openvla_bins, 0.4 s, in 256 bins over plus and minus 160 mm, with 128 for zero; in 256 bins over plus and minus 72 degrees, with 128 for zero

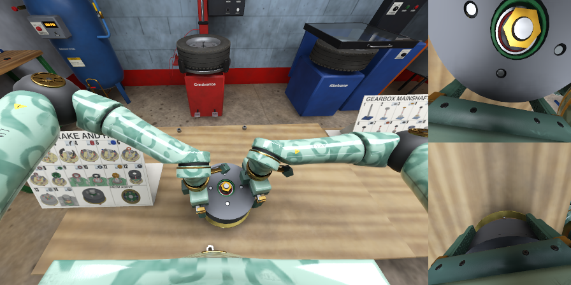R 126 163 512, 0 64 77, 17 75 -63, 110. L -48 185 490, 0 64 77, 18 75 -63, 110. Base. Head 0 50. Camera 582, 0 -64 -77

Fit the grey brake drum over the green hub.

129 129 128 128 130 131 255 128 125 130 128 130 130 255 128 128 128 128 128
